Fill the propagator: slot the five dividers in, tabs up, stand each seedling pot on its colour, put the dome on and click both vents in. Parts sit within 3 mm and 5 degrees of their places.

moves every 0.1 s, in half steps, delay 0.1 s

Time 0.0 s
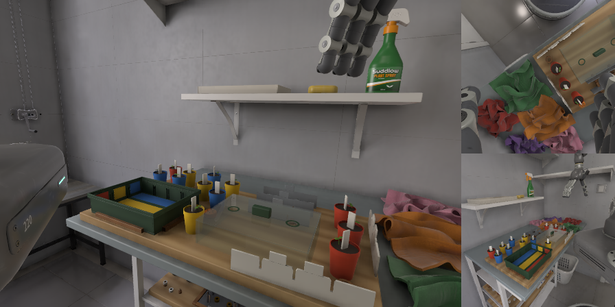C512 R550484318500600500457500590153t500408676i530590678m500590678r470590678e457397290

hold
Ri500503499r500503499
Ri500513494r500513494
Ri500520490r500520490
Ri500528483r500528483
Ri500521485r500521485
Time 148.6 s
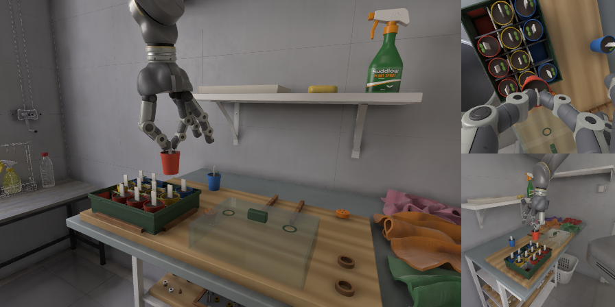C512 R458522387500598519571486569000t500488675i530596676m500509677r470594676e431397298

R381500513499468502500
R384504512498468503500
R401526511500474504500e516506520
R425548510501480503500
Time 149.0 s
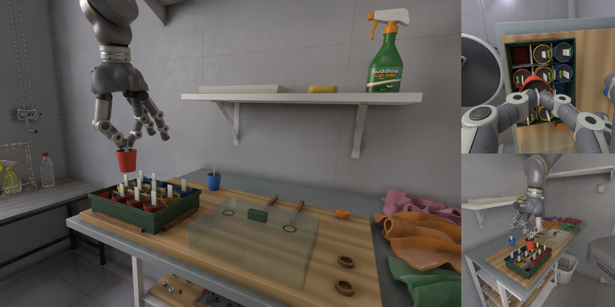C512 R432523389495598517552488584000t500488675i530596676m500509677r470594676e428397299

R461554506501488503500
R486546503
R497526501
hold
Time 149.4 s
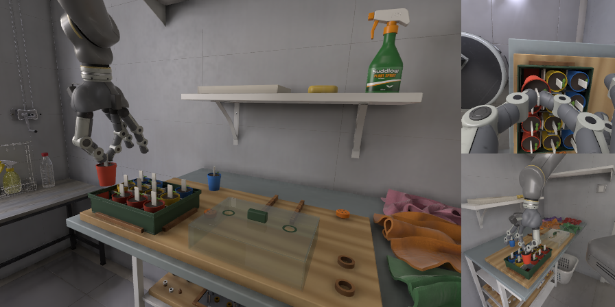C512 R424534390493598517546488588000t500488675i530596676m500509677r470594676e434399306

hold
hold
hold
hold
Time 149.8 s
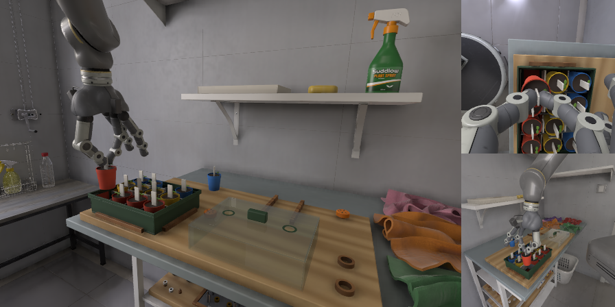C512 R424534390493598517546488588000t500488675i530596676m500509677r470594676e434399306

hold
R503500499
hold
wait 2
R499514502
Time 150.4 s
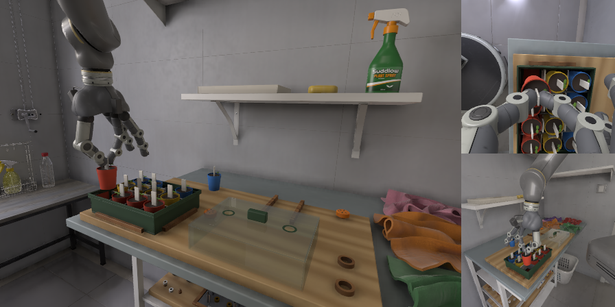C512 R424534390493598517546488588000t500488675i530596676m500509677r470594676e434399306

R497530501501502498500
R498540499
R500542500
R500540500
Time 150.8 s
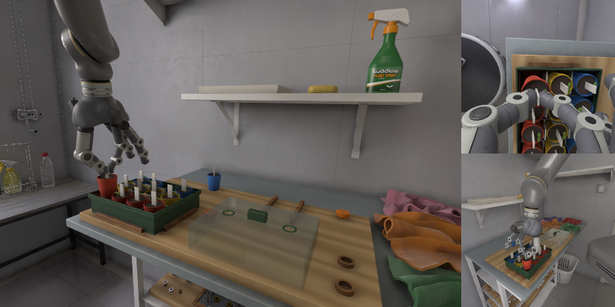C512 R424543390494598517547488587000t500488675i530596676m500509677r470594676e438402312

R500534500
R498526499
R499518497
R500510500
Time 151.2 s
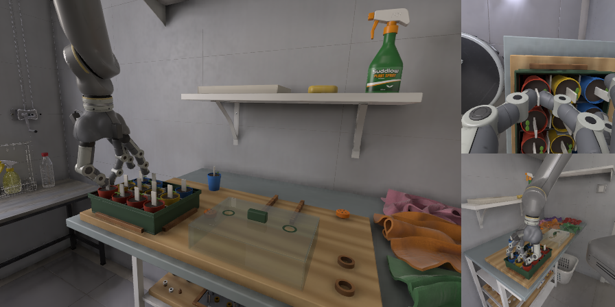C512 R424549390493598517547488588000t500488675i530596676m500509677r470594676e439404317

hold
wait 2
Rt500506498m500492497
Rt500501500m500499500
Rt500498500m500501500
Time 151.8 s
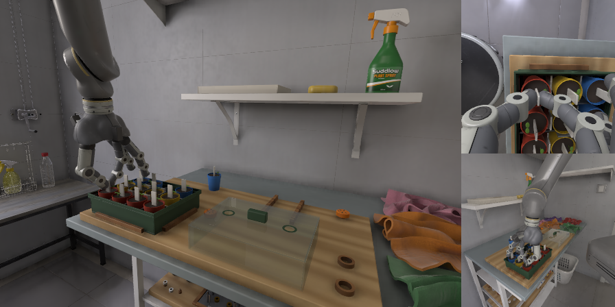C512 R424549391494598518547487587000t500488675i530596676m500509678r470594676e439404317

Rt500497500m500502500
Rt500496499m500503499
Rt500494500i500508496m500506500r500509496
Rt500496500i500516490r500517491
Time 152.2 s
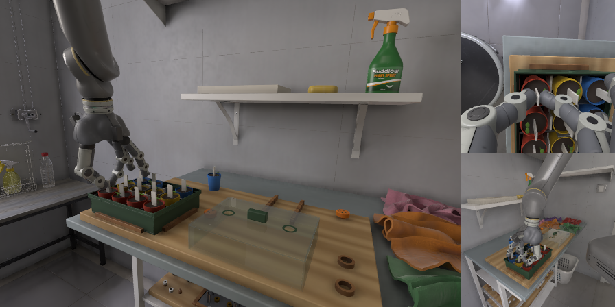C512 R424549391494598518547487587005t500484675i530596676m500512678r470594676e439404317

Ri500521487r500517490
Rt500499500i500518487m500502500r500516489
Ri500513490r500514489
R501486498r500511492
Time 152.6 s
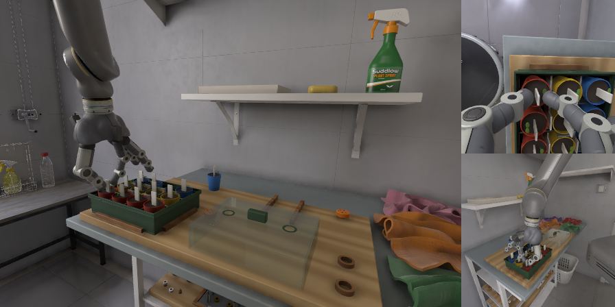C512 R424549391494598518547487587013t500481675i530619662m500517678r470615665e439404317

R503464499
R520452513498486496500i500505496r500503497
R547452534496460491500i500505496r500501499
R575466554496440488500
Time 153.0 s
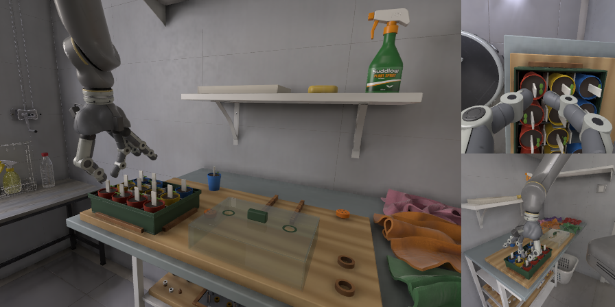C512 R427541392495599516539487591013t500481675i530622659m500517678r470623658e440403313

R590486564497428486500e576538526
R595498567501422484500e580546531
R597502568503420483500
R598500566506420483500
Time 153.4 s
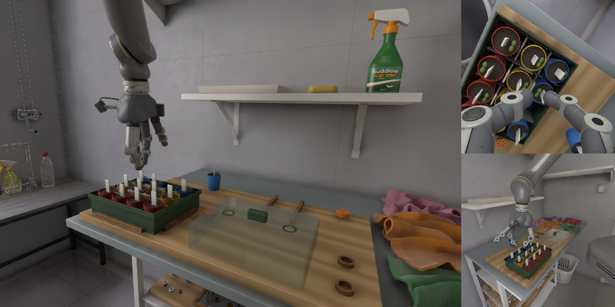C512 R447538407497599513482486597013t500481675i530623658m500517678r470625657e457412319

R596500565511420483500
R594500564512422484500
R589500561513428487500
R585500556514432490500
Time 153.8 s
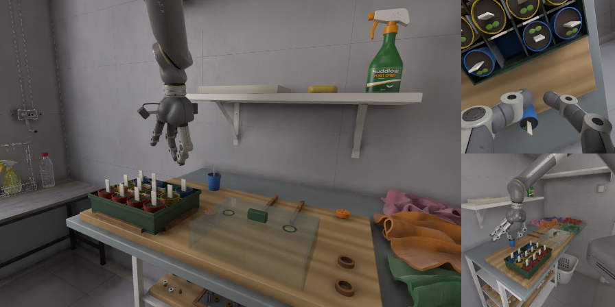C512 R468538422498598519429485568013t500481675i530623658m500517678r470625657e472424322

R580502553514434492500
R577504551513438494500
R560512540510452495500
R536522525508468498500
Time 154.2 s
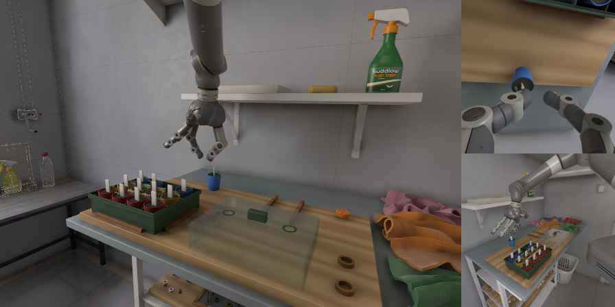C512 R485539434492596526405485526013t500481675i530623658m500517678r470625657e484439324

R516518512506484499500
R505508503
R500500500
hold
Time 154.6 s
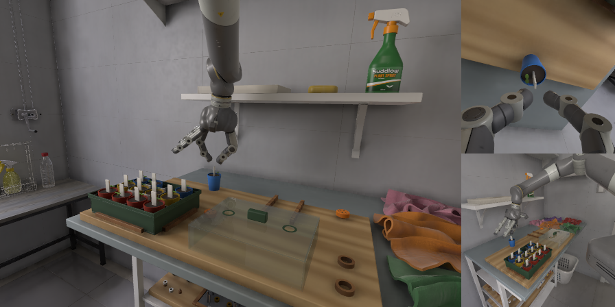C512 R488542436489595528402485514013t500481675i530623658m500517678r470625657e486442325

hold
R501514498500498500500
R501532498500494500500
R503538499e514526504
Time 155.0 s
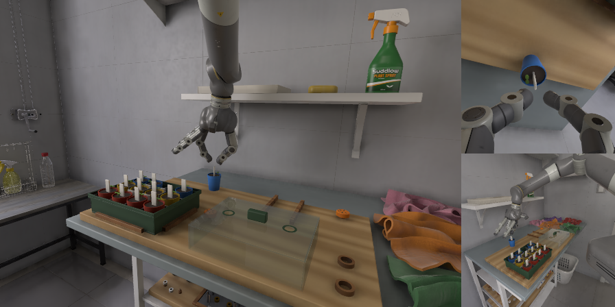C512 R488544436489595528402485513013t500481675i530623658m500517678r470625657e487444325

R502532501
R498518499
R498506499
hold
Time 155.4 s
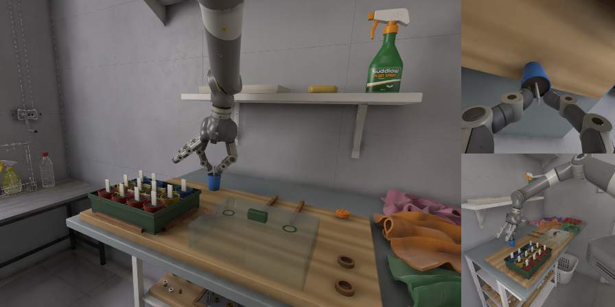C512 R488550436488595528402485512013t500481675i530623658m500517678r470625657e488447326

hold
Rt500502500m500498500
R500502500t500504500m500495500
hold
Rt500504500m500495500
Rt500504500m500495500
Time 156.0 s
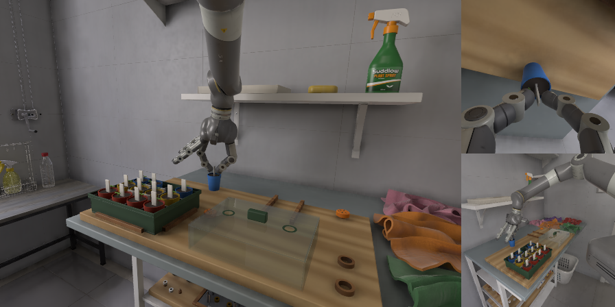C512 R488551436489595528402485512006t500484675i530623658m500513678r470625657e488447326

R500498500t500504500m500495500
R500496500t500504500m500495500
R500490500t500501499i500501499m500496498
R501472498t500505497i500499501m500490495r500495504
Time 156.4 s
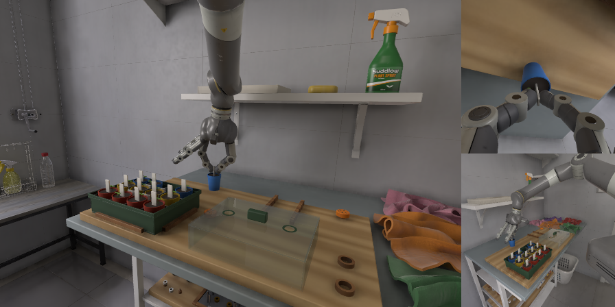C512 R488550436489595528402485512000t500487676i530623659m500510679r470625657e488447326

R501452498t500509496i500495504m500484492r500493506
R498432499t500511495i500491507m500484492r500493506
R493424496500508500500i500491507r500492506
R481432481500532500500i500492506r500492506
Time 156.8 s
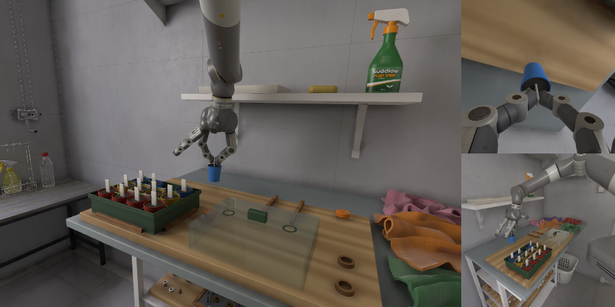C512 R488538436489595528402485513000t500487675i530616664m500508677r470618663e485439323

R467446465500554500500i500492505r500492506
R460470458498564499500i500493505r500492505
R462492459498566499500i500493504r500492505e436432486
R463500461498564499500i500494503r500493504e431440497
